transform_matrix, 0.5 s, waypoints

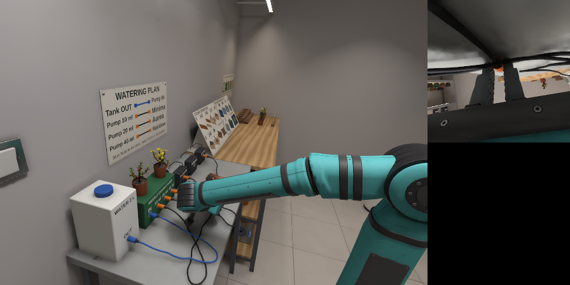R 377 -358 867, -43 -64 -64, 83 -56 0, 14. Camera 435 368 1420, -4 -93 -35, -100 2 6
matrix: 0.357 0.829 -0.430 0.377 0.531 -0.559 -0.636 -0.358 -0.768 -0.001 -0.640 0.867; gripper: 0.014

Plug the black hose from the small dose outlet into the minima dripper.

matrix: 0.143 0.975 -0.168 0.379 0.626 -0.220 -0.748 -0.394 -0.767 0.002 -0.642 0.924; gripper: 0.000
